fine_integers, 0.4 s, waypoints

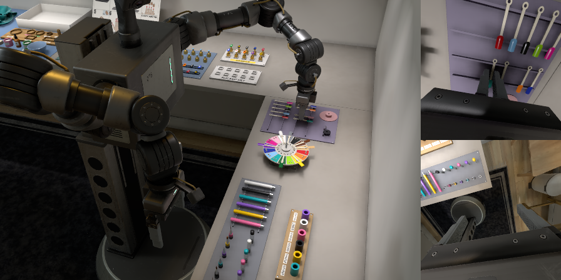R 369 -461 285, 0 0 -100, 0 -100 0, 110. L 538 391 34, -1 -1 -100, 0 100 -1, 10. Base. Camera 692 -995 1023, -29 72 -63, 94 34 -3
36902,-46064,28535,31407,-3,10,11000,53845,39103,3383,28,-31350,109,985,0,0,0

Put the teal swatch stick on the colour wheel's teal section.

36874,-46141,28448,31416,-3,6,11000,53871,39481,2620,436,-31390,-38,993,-4,0,-1
